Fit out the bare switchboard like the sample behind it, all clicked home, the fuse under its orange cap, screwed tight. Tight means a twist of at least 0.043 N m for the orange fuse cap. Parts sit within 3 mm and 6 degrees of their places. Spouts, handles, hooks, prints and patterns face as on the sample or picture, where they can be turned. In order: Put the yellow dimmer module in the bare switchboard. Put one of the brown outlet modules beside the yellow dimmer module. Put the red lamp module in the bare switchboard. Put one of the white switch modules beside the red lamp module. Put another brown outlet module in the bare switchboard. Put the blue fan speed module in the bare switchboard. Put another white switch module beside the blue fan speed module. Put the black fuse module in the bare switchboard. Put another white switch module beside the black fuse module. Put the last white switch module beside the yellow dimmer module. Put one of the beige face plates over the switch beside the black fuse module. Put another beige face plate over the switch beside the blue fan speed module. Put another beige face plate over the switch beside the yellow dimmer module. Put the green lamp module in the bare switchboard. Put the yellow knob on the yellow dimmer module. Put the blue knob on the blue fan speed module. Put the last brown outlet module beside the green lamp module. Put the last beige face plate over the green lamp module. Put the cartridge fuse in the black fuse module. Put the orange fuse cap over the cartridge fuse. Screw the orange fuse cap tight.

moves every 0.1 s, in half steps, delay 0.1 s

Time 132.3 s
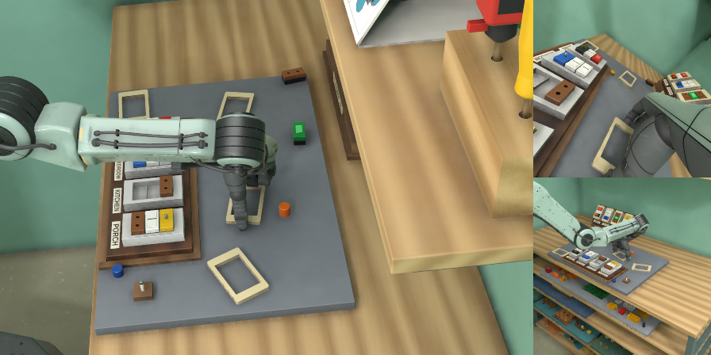C543 R480761519500600500510500600065t519499649i519614649m508552589r487548578e397698500

Rt500513501m500500496r500500496
Ri501487501m500500496
hold
R497494501500502500500m500500496r500501497
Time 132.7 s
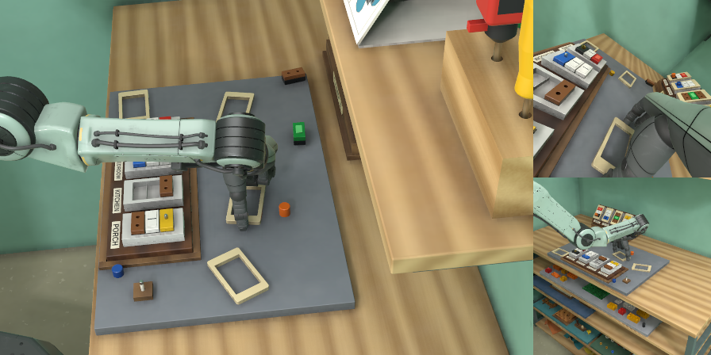C543 R480761519500600500510500599064t519499649i519613650m508552583r487548574e397698500

R495468502500504500500
R490446509500510500500m500500496r500501497
R480442520500520500500m500501497r500501497
R468446529500526500500
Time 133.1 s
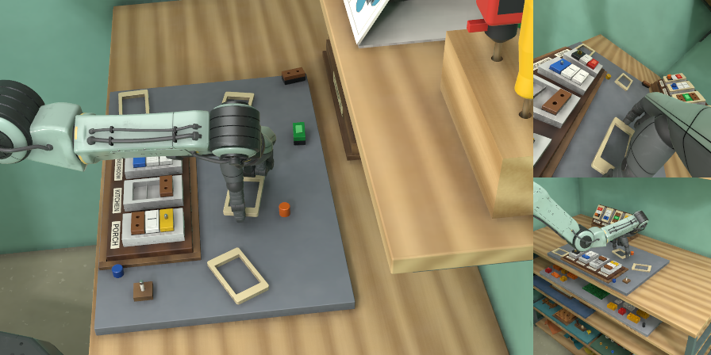C543 R479754520500600500514500599064t519499649i520613650m508552579r487549571e394700501

R463454535500532500500
R455474545499540502500t501513501i500488501m500501498r500502499
R447490551501546503500
R440496557502552501500
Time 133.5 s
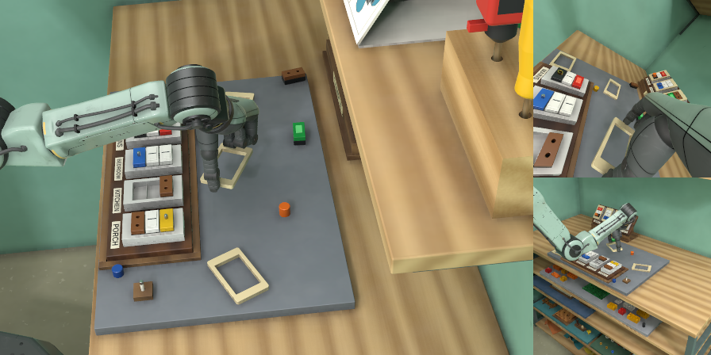C543 R471745528500600499538500592065t519499649i520613650m508553577r487550568e381709505

R439500560500554500500
R436502562500554500500
R437500560500556500500
R440500557500554500500
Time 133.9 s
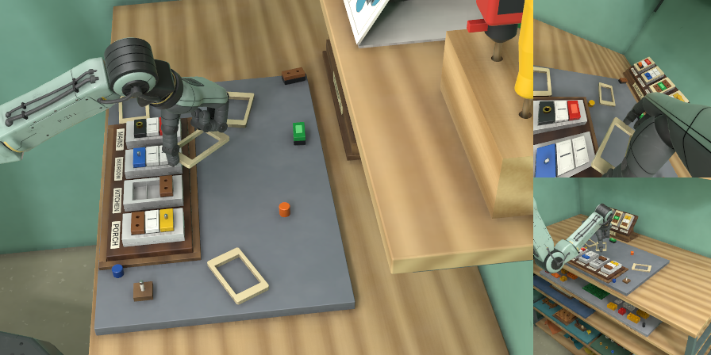C543 R458744541500600500572500570065t520499649i519613650m508554575r487552568e359718511

R443500556500550500500
R446502554502550501500
R446504552502550501500
R453512546500542500500
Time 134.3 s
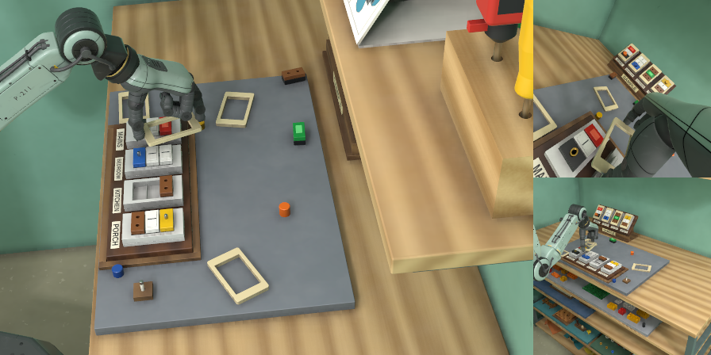C543 R445744553500600500594500535065t520499649i519613650m508554575r487552568e343721513

R463522535500534500500
R476522523500522500500
hold
hold
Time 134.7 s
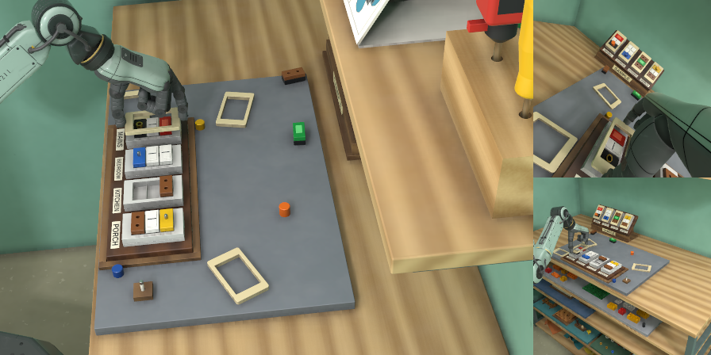C543 R437748562501600499600500510065t520499649i519613650m508554575r487552568e338721512

hold
R500500500502500501500
hold
hold
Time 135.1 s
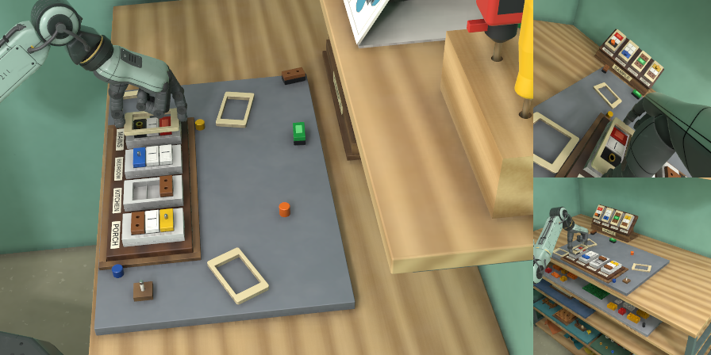C543 R436748562500600500600500509065t520499649i519613650m508554575r487552568e338721512

R499500502494500500500
R499502504490500498500
R500508504
R500512500
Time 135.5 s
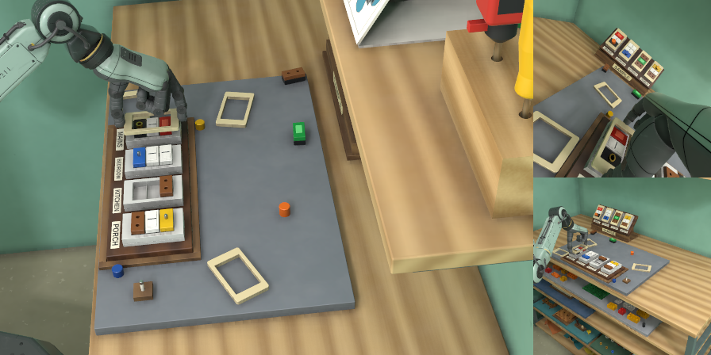C543 R436748562501600496600500509065t520499649i519613650m508554575r487552568e339721513

R499510497
R500508500
R500508500
R500506500
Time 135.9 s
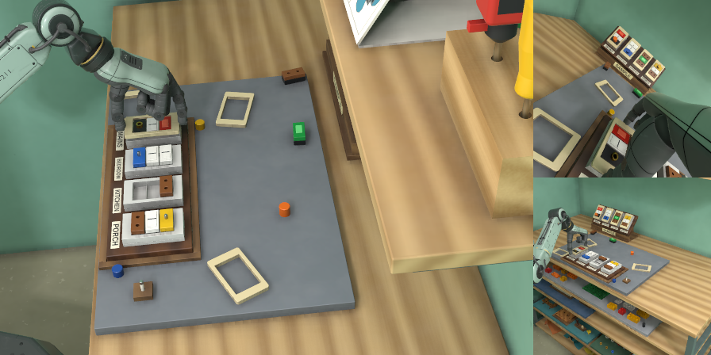C543 R436751562501600496600500509065t520499649i519613650m508554575r487552568e338721512

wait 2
Rt500506501i501494501
Rt499500500i500499500
Rt500499500i500501500
hold
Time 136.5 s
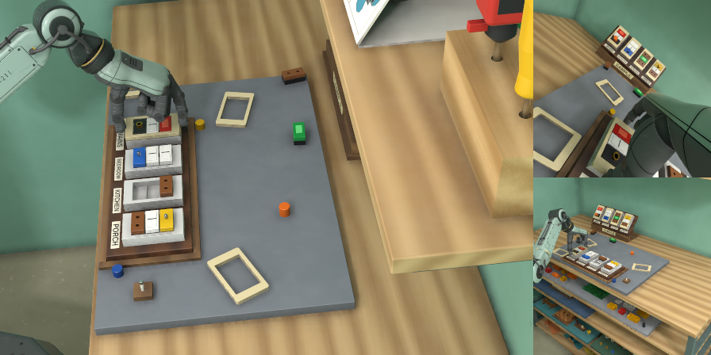C543 R436751562501600496600500509067t520498649i519614650m508554575r487552568e338721512

Rt500499500i500501500
Ri500501500
Rt500495500i500505500m500500501r500500501
Rm500499506r500498505
Rt500497500m500498509r500497508
Rm500498509r500497508
R500496500m500500508r500499506
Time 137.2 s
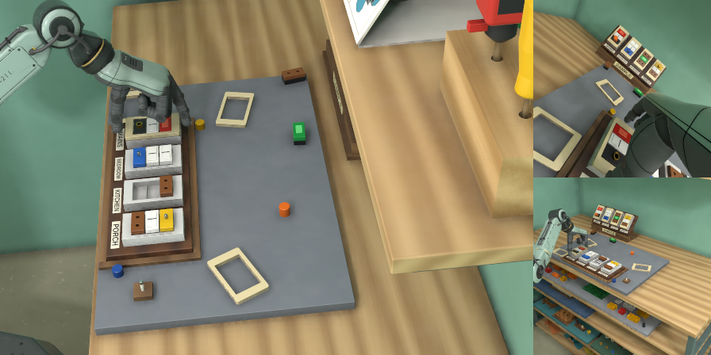C543 R436752562501600496600500509075t519492648i519620649m508552581r487550572e338721512

R500488500i500499500r500500504
R502482501t500504500i500495500m500501504r500500503
R502484501t500508500i500491500
R502490501502500501500t500510500i500490500
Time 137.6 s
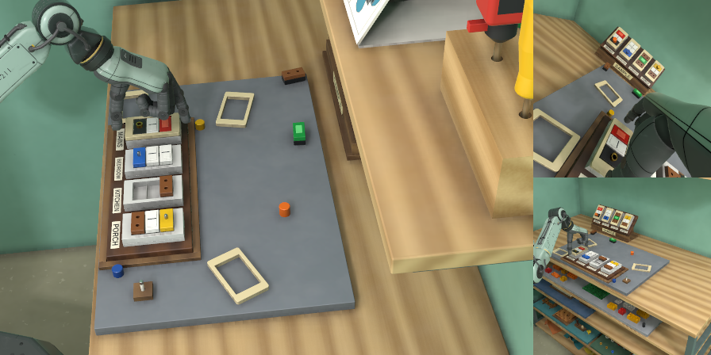C543 R436749562501600496600499509072t519494649i519618650m508552588r487549579e338721513

Rt500511500i500490500
R501500498502500501500t500511500i500490500
Rt500511500i500489500
R500500500502500501500t500511500i500494500
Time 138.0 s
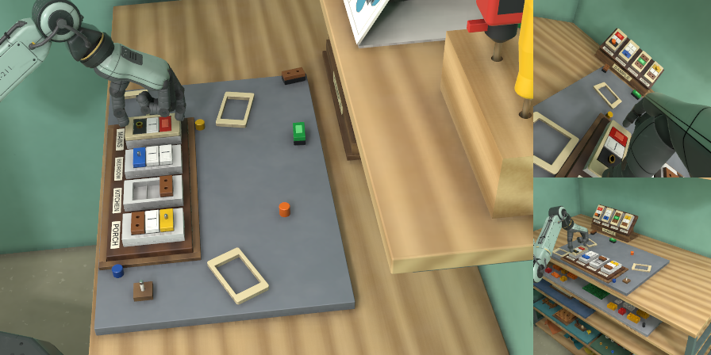C543 R437748562500600497600500509053t520507649i519605650m508552590r487548580e339721513

Rt500504500i500494500
R500502500502500501500t500503500i500496500
Rt500499500i501497500
R499500497502500501500t500505500i501494500m500500498r500500498
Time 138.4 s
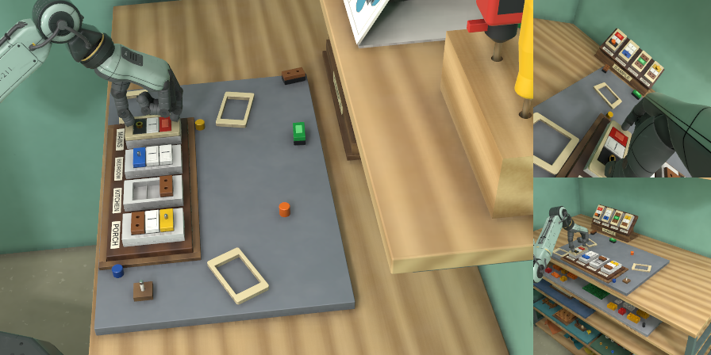C543 R437748562500600498600500509040t520515649i519597650m508552590r487548580e339721513

R501500498t500502500i500499500m499500500r500500501
R500502500503500499500t500502500i500498500m499500500r500500501
Ri500502500m500500501r500500501
hold
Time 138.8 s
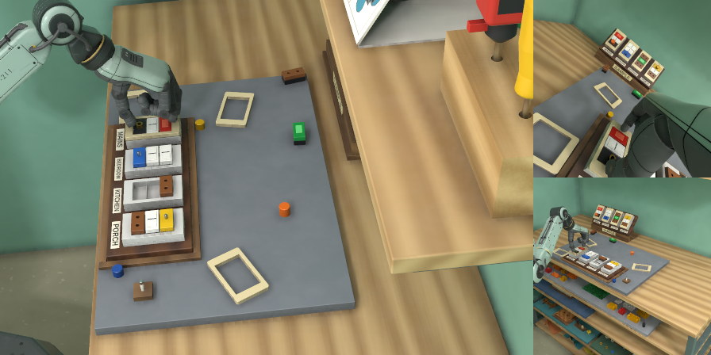C543 R437749562500600500600500509036t520518649i520593650m507552589r487548580e338721512

hold
R500502500
R500506500
R500510500
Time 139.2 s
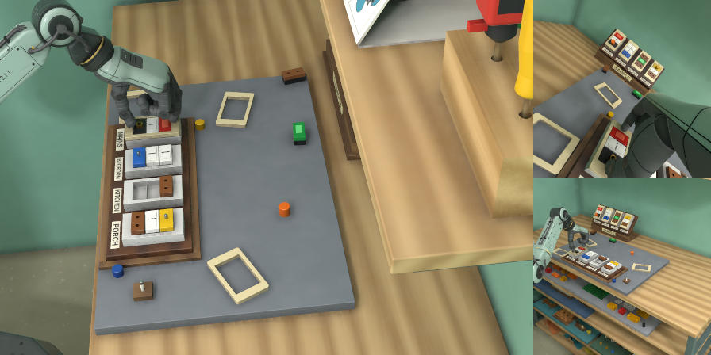C543 R437749562500600500600500509037t520518649i520594650m508552589r487548580e338721512

R500516500
R500526500
R498534499i499501501
R498538499
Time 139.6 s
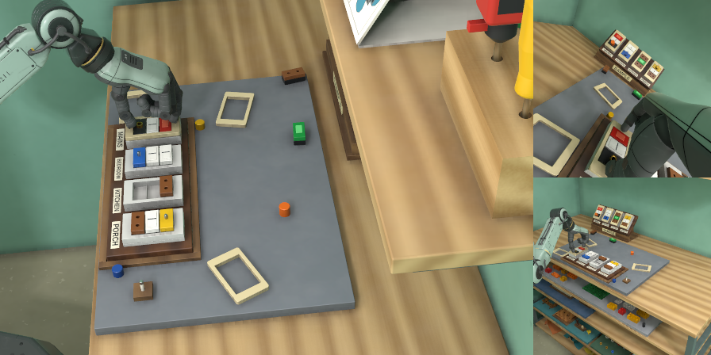C543 R437749562501600501600499509037t519517648i520594649m508552589r487548580e338721512

R498540499
R499542497
Rt502502501
Ri501503501
Rt502503501
R496544499
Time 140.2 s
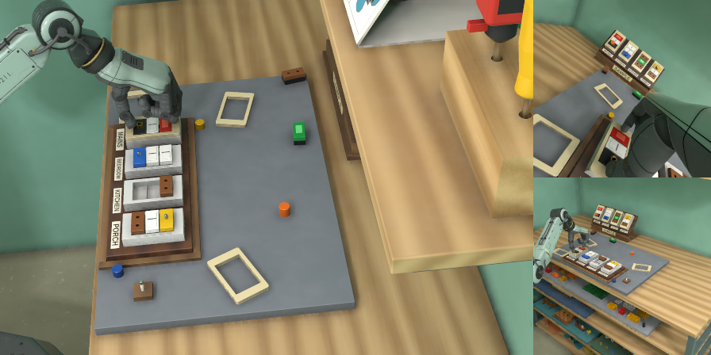C543 R437749562501600502600499509037t519516649i519593650m508552589r487548580e338721512

R498528499497498503500t502500501i500508500
R501502503497494503500t502496501i500513500
R515482510497484501500t501490500i500517499
R535470521498466499500t500487500i500517499
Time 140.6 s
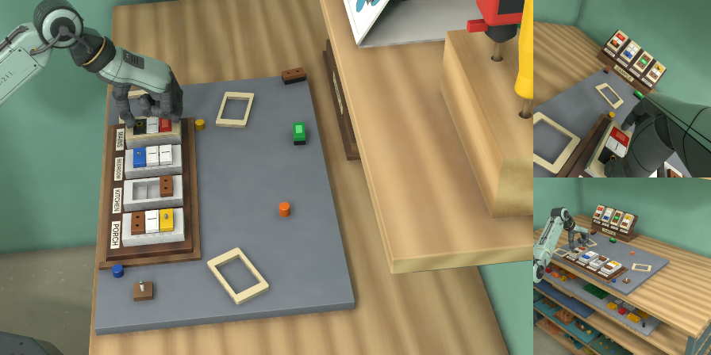C543 R438749563499600500599500513043t520515649i519601650m508552589r487548580e339721512

R545472528501452498500t499487499i500509499
R549486529501448498500t499488499i500506500
R551494530500450500500t499489500i500506501
R550498532500450500500t500489500i500508500
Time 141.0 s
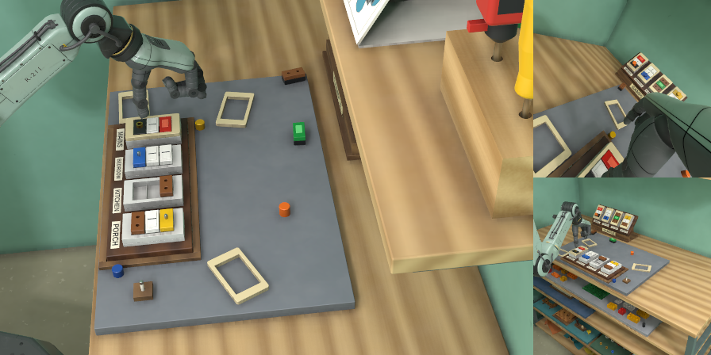C543 R447744568500600500588500547065t520499649i519615649m508552589r487548580e349720517

R548500531502450501500
R549500529502450501500
R549498529501450498500
R549500529501450498500
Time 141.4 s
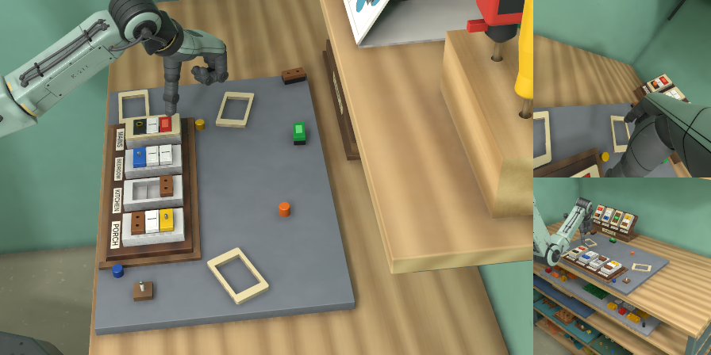C543 R459744575500600499564501577077t520490649i519620650m508552589r487548580e365715521

R548506531502450501500
R547516528502450501500
R541524526500456500500
R533534521501466498500
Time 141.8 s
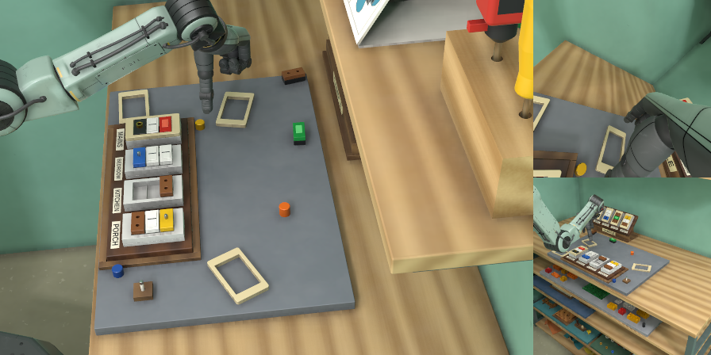C543 R469747582500600500530500595077t520490648i519620650m508552589r487548580e383707525

R522532515503476499500
R509516505
hold
R501500498
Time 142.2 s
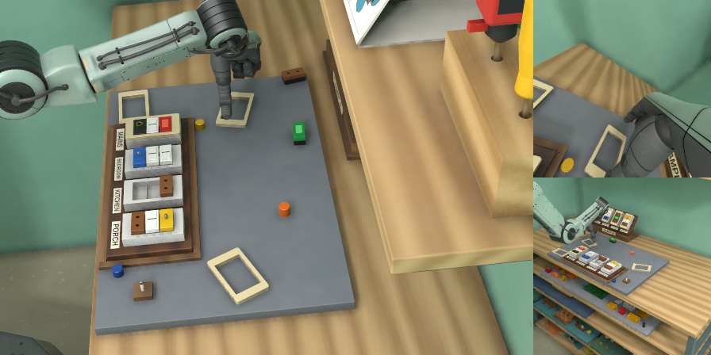C543 R473752584500600500516500599077t520490648i519620650m508552589r487548580e392701528

hold
hold
R500512500
R500524500
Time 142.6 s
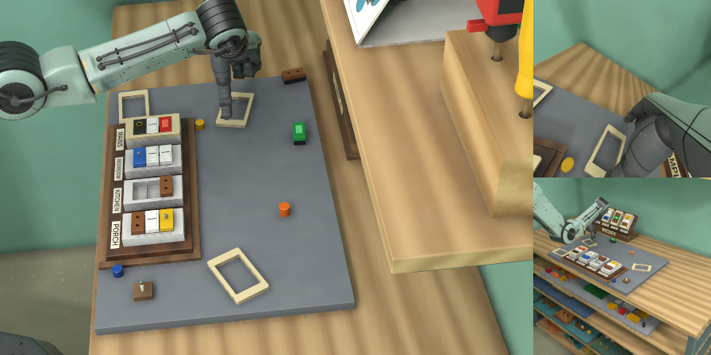C543 R474752584500600501517499599077t520490648i519620650m508552589r487548580e392701527

R500530500
R500530500
R500528500
R498522499t500503500i500499500
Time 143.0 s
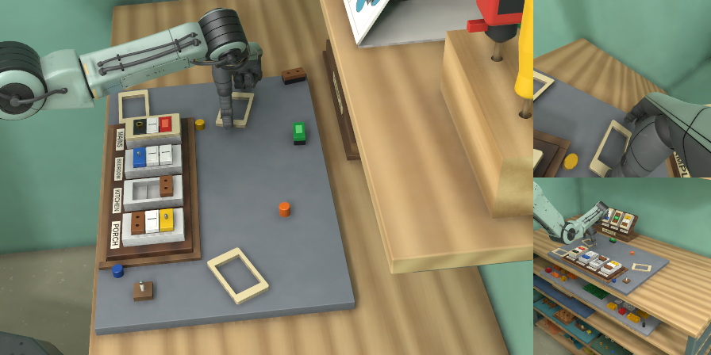C543 R473758584500600500517500599077t520490648i519620650m508552589r487548580e392701527

R500514500t500506500i500496500
R500510500t500509500i500494500
Rt500511500i500493499
Rt500507500
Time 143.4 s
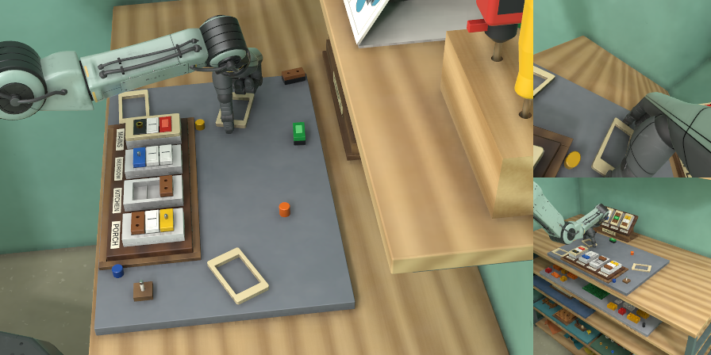C543 R473761584500600501516499599069t520495648i519614652m508552589r487548580e392701527

Rt500503501i500504499
Rt500506501i501501501m500500498r500500498
Rt500510502i501496502m500500496r500500496
Rt500514501i501491502
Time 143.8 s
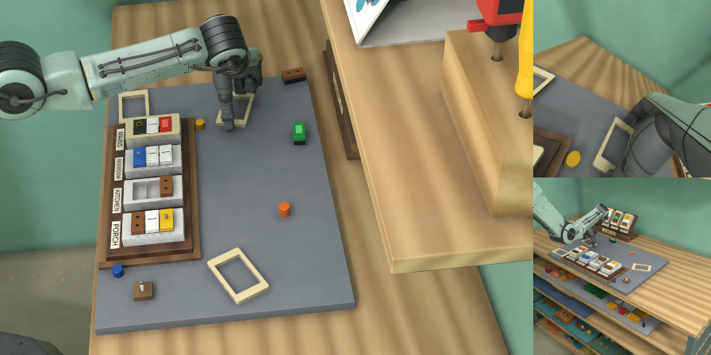C543 R474761584500600500517500599067t520498649i520617651m508552589r487549579e392701527

Ri500491501m500500496r500500496
Rm500500496r500500497
Rm500500496r500500497
R500506500500500500500m500500496r500501497
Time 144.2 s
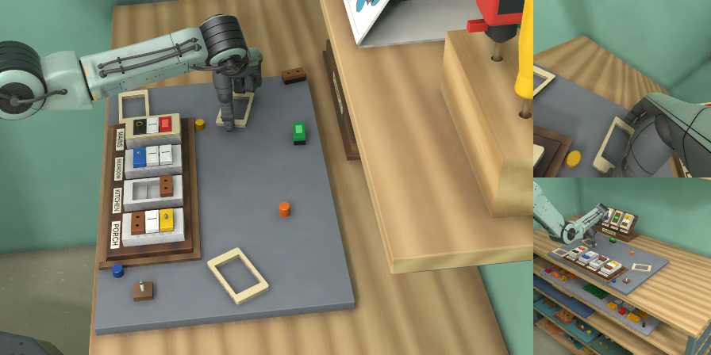C543 R474761584500600500517500599065t520500649i520615651m508553583r487549574e392701527

Rm500500496r500501497
R500502500
R496480499500502500500m500500497r500501497
R494456493500506500500
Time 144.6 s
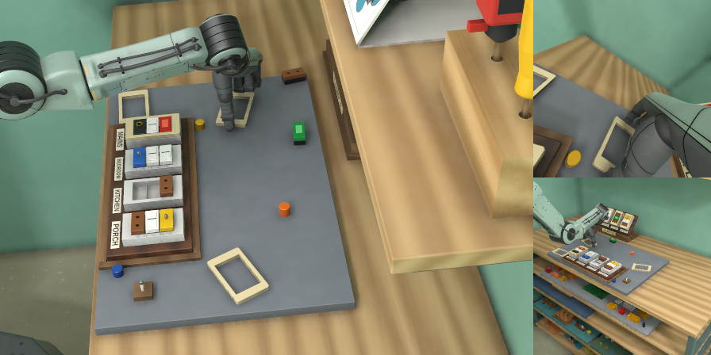C543 R473760584500600500517500599064t520501649i520616651m508553579r487550571e392701527

R487442484500516500500i500491502m500501498r500501497
R476442472500524500500
R470448465500530500500
R464466454500540500500
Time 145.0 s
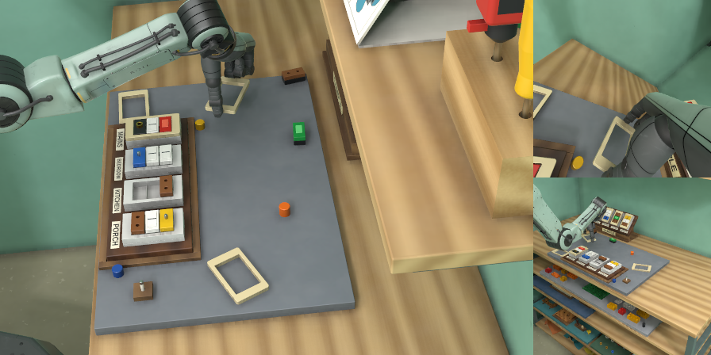C543 R470748580501600500530500595064t520502649i519616651m508553577r487551568e386705525

R455484445499550502500
R450494439499554502500
R450498439500554500500
R450502439500554500500
